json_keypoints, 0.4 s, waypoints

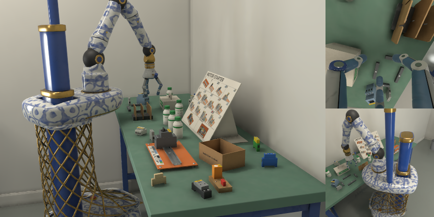R 405 -59 118, 0 -1 -100, -62 78 -1, 68, tips 0 -42 147, 36 21 147, -37 21 147. Base. Camera -998 -1524 516, 70 68 -24, 69 -72 -2
{"arm": {"points": [405.5, -57.6, 238.5, 432.8, -92.9, 118.8, 378.0, -24.3, 118.2], "thumb": [0.0, -42.0, 146.6], "index": [36.1, 20.9, 146.9], "middle": [-36.5, 20.7, 146.8]}, "base": [0.0, 0.0, 0.000]}

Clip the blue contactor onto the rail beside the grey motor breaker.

{"arm": {"points": [469.8, 35.4, 230.6, 509.7, 14.9, 110.9, 431.3, 55.3, 110.3], "thumb": [0.0, -41.9, 146.7], "index": [36.5, 20.6, 146.9], "middle": [-36.9, 20.8, 146.8]}, "base": [-0.1, -0.1, 0.000]}
